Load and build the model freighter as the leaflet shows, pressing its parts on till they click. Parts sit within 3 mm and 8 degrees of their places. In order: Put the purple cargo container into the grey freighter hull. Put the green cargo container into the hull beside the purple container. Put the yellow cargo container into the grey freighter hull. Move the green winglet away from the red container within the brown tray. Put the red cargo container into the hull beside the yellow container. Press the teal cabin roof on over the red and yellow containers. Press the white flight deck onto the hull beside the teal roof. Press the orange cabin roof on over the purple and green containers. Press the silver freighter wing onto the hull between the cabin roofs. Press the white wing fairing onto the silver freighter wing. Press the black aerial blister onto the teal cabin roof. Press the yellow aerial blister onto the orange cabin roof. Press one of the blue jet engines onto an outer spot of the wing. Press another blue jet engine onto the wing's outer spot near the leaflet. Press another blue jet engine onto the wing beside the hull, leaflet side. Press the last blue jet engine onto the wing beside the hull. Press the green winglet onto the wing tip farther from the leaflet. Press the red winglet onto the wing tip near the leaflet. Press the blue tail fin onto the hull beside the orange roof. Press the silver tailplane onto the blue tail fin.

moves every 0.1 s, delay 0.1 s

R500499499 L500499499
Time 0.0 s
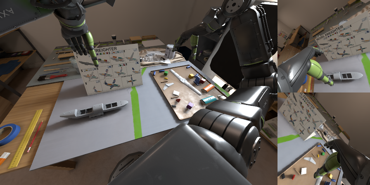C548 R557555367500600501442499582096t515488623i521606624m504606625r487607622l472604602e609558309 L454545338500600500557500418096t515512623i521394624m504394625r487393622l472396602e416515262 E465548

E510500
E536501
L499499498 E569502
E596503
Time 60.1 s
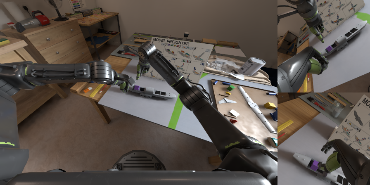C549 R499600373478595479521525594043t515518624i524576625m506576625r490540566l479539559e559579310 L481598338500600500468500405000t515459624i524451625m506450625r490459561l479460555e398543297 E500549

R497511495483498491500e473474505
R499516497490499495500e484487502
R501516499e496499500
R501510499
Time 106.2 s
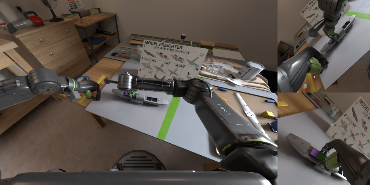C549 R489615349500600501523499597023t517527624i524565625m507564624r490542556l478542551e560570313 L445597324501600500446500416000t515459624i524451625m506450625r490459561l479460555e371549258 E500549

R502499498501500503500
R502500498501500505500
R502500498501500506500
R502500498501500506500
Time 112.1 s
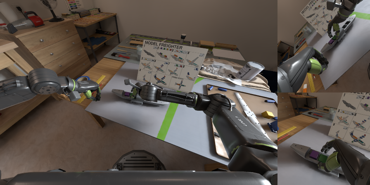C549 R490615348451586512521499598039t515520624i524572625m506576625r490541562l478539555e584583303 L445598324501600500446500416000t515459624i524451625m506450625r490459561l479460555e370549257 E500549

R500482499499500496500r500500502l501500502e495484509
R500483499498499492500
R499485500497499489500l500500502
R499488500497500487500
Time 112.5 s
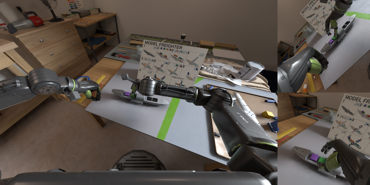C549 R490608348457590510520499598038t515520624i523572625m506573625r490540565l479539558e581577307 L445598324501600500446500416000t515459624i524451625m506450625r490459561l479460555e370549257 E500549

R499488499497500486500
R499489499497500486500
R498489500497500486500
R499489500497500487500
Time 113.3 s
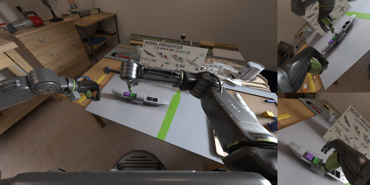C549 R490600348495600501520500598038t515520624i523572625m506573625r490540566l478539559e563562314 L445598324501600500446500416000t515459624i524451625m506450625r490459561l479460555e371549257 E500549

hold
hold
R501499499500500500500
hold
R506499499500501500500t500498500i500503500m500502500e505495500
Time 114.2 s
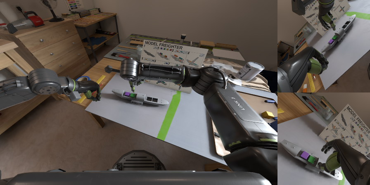C549 R497599348500600500526500597042t514519624i523575625m506575625r490540566l478539559e567557314 L445597324501600500446500416000t515459624i524451625m506450625r490459561l479460555e371549257 E500549

R560499498500514500500e546489488
R564499498500515500500e546484485
R565499497500515500500e546487480
R564499497500515500500e542493478
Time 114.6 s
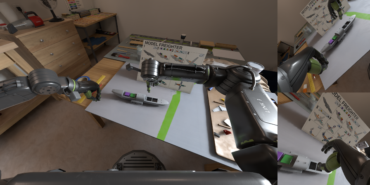C549 R522599348500600500545500589042t514518624i523575625m506575625r490540566l478539559e586552309 L445598324501600500446500416000t515459624i524451625m506450625r490459561l479460555e370549257 E500549

R564499498499515499500
R564499498499515499500
R564500496500515500500
R564500495500515500500
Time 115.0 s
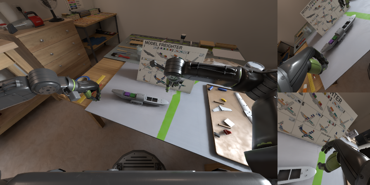C549 R550599347500600500564500577042t514518624i523575625m506575625r490540566l478539559e605551298 L445598324501600500446501416000t515459624i524451625m506450625r490459561l479460555e370549257 E500549

R564499494500515499500e531499468
R563498493500515499500e527496466
R563498492500515500500e525498466
R563499490500516500500e522500466
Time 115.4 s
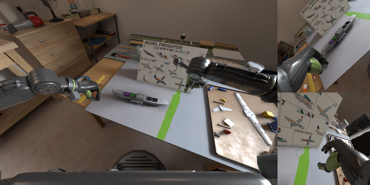C549 R578599345500600500580500560042t514518624i523575625m506575625r490540566l478539559e619551284 L445598324501600500446500416000t515459624i524451625m506450625r490459561l479460555e370549257 E500549

R563500489500516499500e519501467
R562499488500515499500e516501469
R562499487500516500500e513500470
R562499486500516500500e511500472
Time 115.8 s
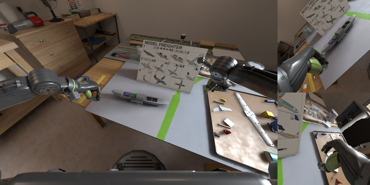C549 R606599341500600500592500539042t514518624i523575625m506575625r490540566l478539559e628551269 L445598324501600500446500416000t515459624i524451625m506450625r490459561l479460555e370549257 E500549

R561499484500516499500e509500474
R560499483500515499500
R560499482500515499500
R560499481500516499500
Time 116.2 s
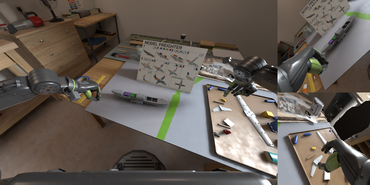C549 R633599335499600500599501516042t514518624i523575625m506575625r490540566l478539559e632551257 L445598324501600500446500416000t515459624i524451625m506450625r490459561l479460555e370549258 E500549

R560498481500516499500
R560499481500516499500
R560499480500516499500
R559498480501516499500
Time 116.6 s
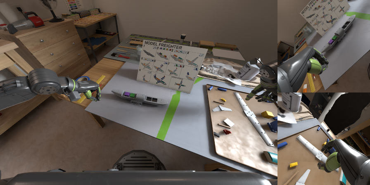C549 R660600326499600500600500492042t514518624i523575625m506575625r490540566l478539559e633552252 L445598324501600500446500416000t515459624i524451625m506450625r490459561l479460555e370549258 E500549

R559498481501516499500
R552503484500513499500
R539512488500510499500
R523518493500507499500
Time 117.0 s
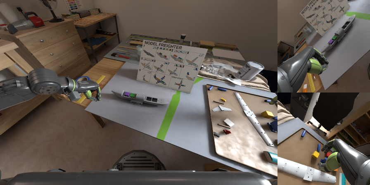C549 R686600318499600500595501469042t514518624i523575625m506575625r490540566l478539559e633552255 L445598324501600500446500416000t515459624i524451625m506450625r490459561l479460555e370549258 E500549

R508519497
R500514500
hold
R499500500
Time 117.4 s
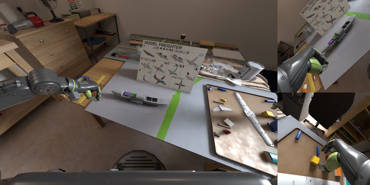C549 R692608316500600500593500463042t514518624i523575625m506575625r490540566l478539559e632554258 L445598324501600500446500416000t515459624i524451625m506450625r490459561l479460555e370549257 E500549

R499499500
hold
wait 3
R498498500
R497498501
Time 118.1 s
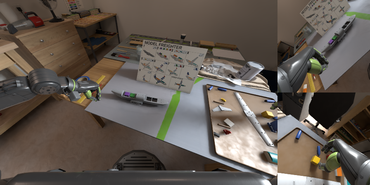C549 R692609316500600500593500464042t514518624i523575625m506575625r490540566l478539559e632554258 L445598324500600500446500416000t515459624i524451625m506450625r490459561l479460555e370549258 E500549

hold
hold
hold
R498506500
R497514500
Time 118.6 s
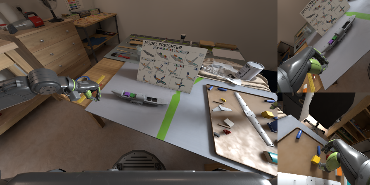C549 R692609317500600500593500464042t514518624i523575625m506575625r490540566l478539559e632554258 L445598324500600500446500416000t515459624i524451625m506450625r490459561l479460555e370549258 E500549

R497519501
R498521501
R499518500
R499512499e500500504
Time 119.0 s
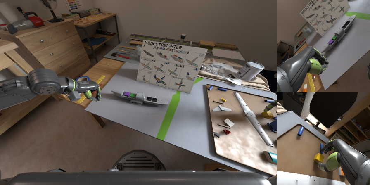C549 R691617317500600500593500464042t514518624i523575625m506575625r490540566l478539559e631556259 L445598324501600500446500416000t515459624i524451625m506450625r490459561l479460555e370549258 E500549

R499505499
hold
hold
Rt501506500i500495500m500495500
hold
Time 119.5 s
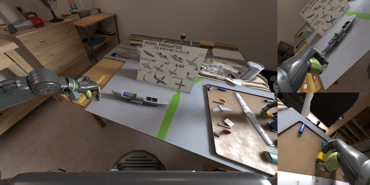C549 R691621317500600500593500464042t514518624i523575625m506575625r490540566l478539559e631556260 L445598324501600500446500416000t515459624i524451625m506450625r490459561l479460555e370549258 E500549

Rt500506500i500495500m500495500
Rt500505500i500495500m500495500
Rt500504500i500495500m500495500
Rt500504500i500495500m500495500
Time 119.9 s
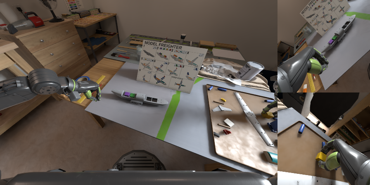C549 R691621317500600500593500464028t515525625i523569625m506569625r490540566l478539559e631556260 L445598324501600500446500416000t515459624i524451625m506450625r490459561l479460555e370549258 E500549

Rt500501500i500499500m500499500
Rt500507498i500498499m500498499
Rt501512497i499496499m500496498r500500497l501500497
Rt501515496i499494498m500493497
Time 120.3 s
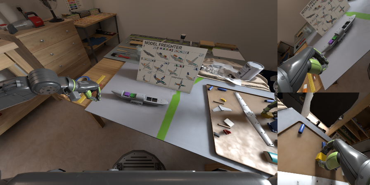C549 R691621317500600500593500464025t515527625i524567625m506567626r490540566l478539559e631556260 L445598324501600500446500416000t515459624i524451625m506450625r490459561l479460555e370549258 E500549

R499498500i499493498r500500497
R499495500i499492498m500492497r500500497l501501498
R499491500l501501498
R499487499t501514496r500500497l500501498
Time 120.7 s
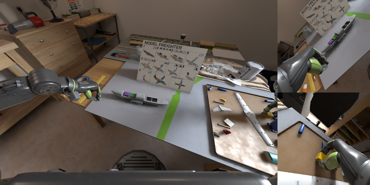C549 R691620317500600500593500464023t515528624i523566625m506566625r490540562l479539556e631556260 L445598324500600500446500416000t515459624i524451625m506450625r490459561l479460555e370549258 E500549

R499483500
R499477500m499493498r500501497l500500498
R499473500
R499475500l500501498
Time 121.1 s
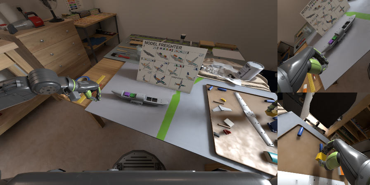C549 R691613317500600500593500464023t515528624i523566625m506566625r490540559l479540553e632555258 L445598324500600500446500416000t515459624i524451625m506450625r490459561l479460555e370549258 E500549

R499482500
R500490499r499501499
hold
hold
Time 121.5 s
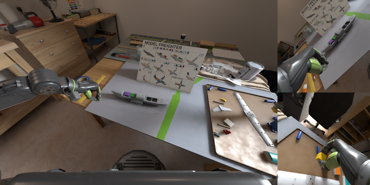C549 R691606317500600500593500464023t515528624i523566625m506566625r490541557l478541552e632553257 L445598324501600500446500416000t515459624i524451625m506450625r490459561l479460555e370549258 E500549

R499499500i500493498r500501499
hold
hold
R498488500
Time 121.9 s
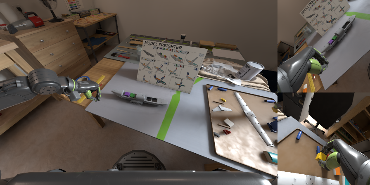C549 R691606317500600500593500464023t515528624i524566625m506566625r490542556l478541551e632553258 L445598324500600500446500416000t515459624i524451625m506450625r490459561l479460555e370549258 E500549

R494479501500499500500
R476482503500494500500
R456491506500488500500
R443496507500484500500
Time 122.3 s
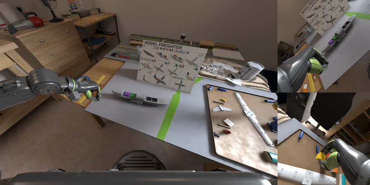C549 R684600318500600500595500470023t515528624i524566625m506566625r490542556l478541551e633552255 L445598324501600500446500416000t515459624i524451625m506450625r490459561l479460555e370549257 E500549

R437498509500482500500
R434499509500481501500
R434500509499481501500
R434500510499481501500
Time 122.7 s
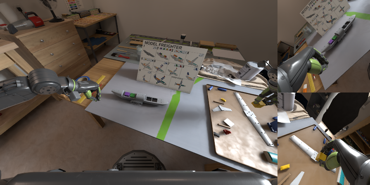C549 R657599322501600500600499497023t515528624i524566625m506566625r490542556l478541551e634552246 L445598324501600500446500416000t515459624i524451625m506450625r490459561l479460555e370549258 E500549

R434500510500482501500
R434500510500482501500
R434500510499481501500
R434500510500481501500
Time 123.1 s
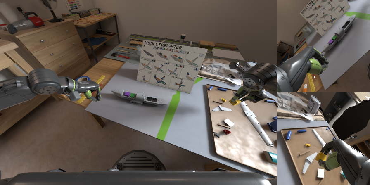C549 R629599326501600500597499524023t515528624i524566625m506566625r490542556l478541551e634552248 L445598324501600500446500416000t515459624i524451625m506450625r490459561l479460555e370549258 E500549

R434500509500481501500
R435499509500481501500e492495532 Le501500500
R435499510499482501500e490493537
R435499510500482501500
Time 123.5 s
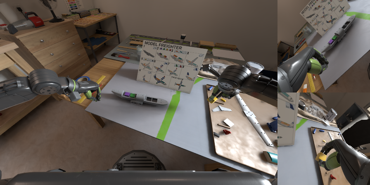C549 R600599330501600501586499551023t515528624i524566625m506566625r490542556l478541551e632553259 L445598324501600500446500416000t515459624i524451625m506450625r490459561l479460555e370550258 E500549

R435500509500481501500
R436499509500481500500
R436500509500482500500e474498544
R436500509500482501500
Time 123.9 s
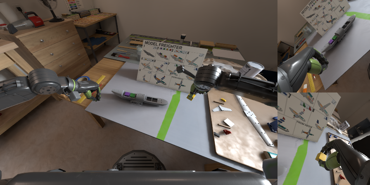C549 R571599334501600500569499573023t515528624i524566625m506566625r490542556l478541551e623553278 L445598324501600500446500416000t515459624i524451625m506450625r490459561l479460555e370549258 E500549

R436499509500482501500
R436499509500482501500
R437499509500481500500e460499535
R437499509500481500500e459497531
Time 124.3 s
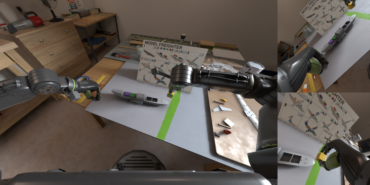C549 R543599338500600500546500589023t515528624i524566625m506566625r490542556l478541551e608552296 L445597324501600500446500416000t515459624i524451625m506450625r490459561l479460555e370549257 E500549

R440500508500483501500e460500526
R452509506500486501500e469506518
R468518504500490501500e477511511
R485522501501495501500e488511505
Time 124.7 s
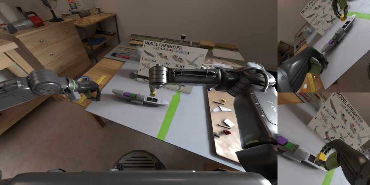C549 R519603341501600499524500597023t515528624i524566625m506566625r490542556l478541551e591553307 L445598324501600500446500416000t515459624i524451625m506450625r490459561l479460555e371550257 E500549

R497520499 Le500500500
R501510499
R502503500
hold
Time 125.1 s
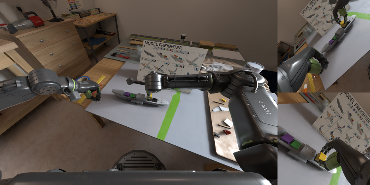C549 R517609341500600500521500598023t515528624i524566625m506566625r490542556l478541551e588556309 L445598324501600500446500416000t515459624i524451625m506450625r490459561l479460555e370549257 E500549

hold
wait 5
R502499498
R503499498
hold
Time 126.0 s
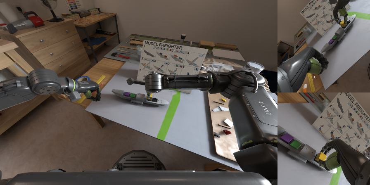C549 R517609341500600500521500598023t515528624i524566625m506566625r490542556l478541551e588556308 L445598324501600500446500416000t515459624i524451625m506450625r490459561l479460555e370549257 E500549

hold
hold
R501503499500501500500
R501506499
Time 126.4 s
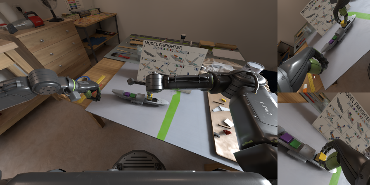C549 R517609341500600500521500598023t515528624i524566625m506566625r490542556l478541551e589557308 L445598324501600500446500416000t515459624i524451625m506450625r490459561l479460555e370549257 E500549

R501504499501501500500
hold
hold
hold
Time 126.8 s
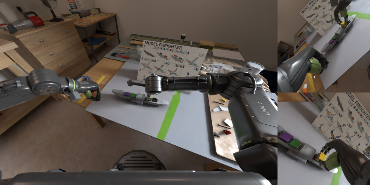C549 R517611341500600501522499597023t515528624i524566625m506566625r490542556l478541551e588558308 L445598324501600500446500416000t515459624i524451625m506450625r490459561l479460555e370549257 E500549

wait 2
R500500499501499501500
R500501499
R501501499
R501501499
R501501499
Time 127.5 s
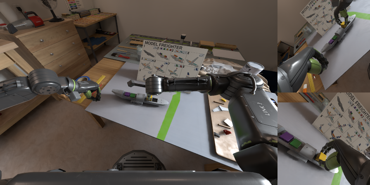C549 R517612341500600502522499598023t515528624i524566625m506566625r490542556l478541551e589558308 L445598324501600500446500416000t515459624i524451625m506450625r490459561l479460555e370549257 E500549

R501502499
R501502499
R501504499
R500505500
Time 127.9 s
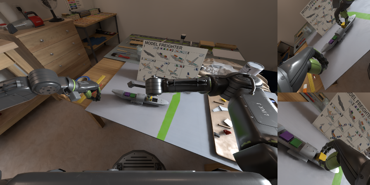C549 R517613341500600502522499598023t515528624i524566625m506566625r490542556l478541551e589559308 L445598324501600500446500416000t515459624i524451625m506450625r490459561l479460555e370549257 E500549

R500505499
R501504499
R501503499
R501502499
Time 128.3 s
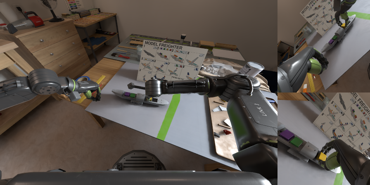C549 R517616341499600502522499598023t515528624i524566625m506566625r490542556l478541551e588560308 L445598324501600500446500416000t515459624i524451625m506450625r490459561l479460555e370549257 E500549

R501501499
hold
hold
hold
hold
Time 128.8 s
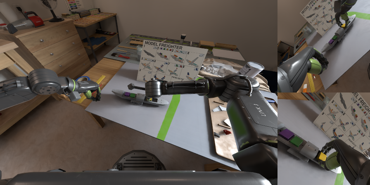C549 R517617341500600502522499598023t515528624i524566625m506566625r490542556l478541551e588561308 L445598324501600500446500416000t515459624i524451625m506450625r490459561l479460555e370549257 E500549

Rt501507498i499496499m500496498
Rt501500500i500499500m500499500
Rt500498500i500502500m500502500
Rt500497500i500505500m500505500
Rt500495500i500507500m500507500r500499502l500499502
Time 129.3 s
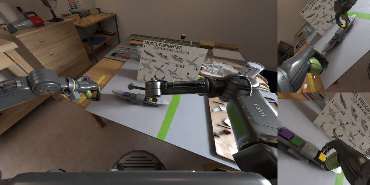C549 R517617341499600502522499598027t515525624i524568625m506567625r490542556l478541551e588561308 L445598324501600500446500416000t515459624i524451625m506450625r490459561l479460555e370549257 E500549

Ri500504500m500505500r500497503l500499504
Rt500497500r500499506l500499503
Rr500500504l501498503
R501495499r500499503l501498503
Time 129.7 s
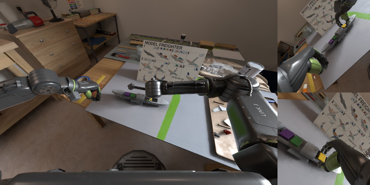C549 R517617341499600502522499598037t515521624i524573625m506573625r490540561l478540555e588561308 L445598324501600500446500416000t515459624i524451625m506450625r490459561l479460555e370549257 E500549

R501487499r500500502l501499503
R501477499r500500502
R501468500r500500502
R501467500r500500502l500500501
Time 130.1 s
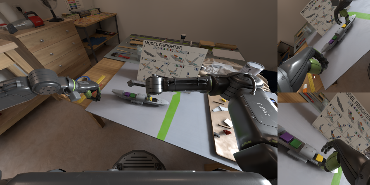C549 R517610341499600502522498598037t515521624i524573625m506573625r490540564l479539558e589559308 L445598324501600500446500416000t515459624i524451625m506450625r490459561l479460555e370549257 E500549

R500472499
R500481499l500501501
R501491499
hold
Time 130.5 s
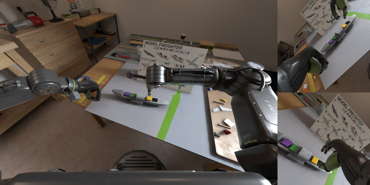C549 R517599341499600502522498598037t515521624i524573625m506573625r490540566l479539559e589553308 L445598324501600500446500416000t515459624i524451625m506450625r490459561l479460555e370549257 E500549

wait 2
Rt500499500i500502500m500499500
Rt499492501i498510502m500491496
Rt500481502i496521502m499478479
Rt500473499i495526499m500473461
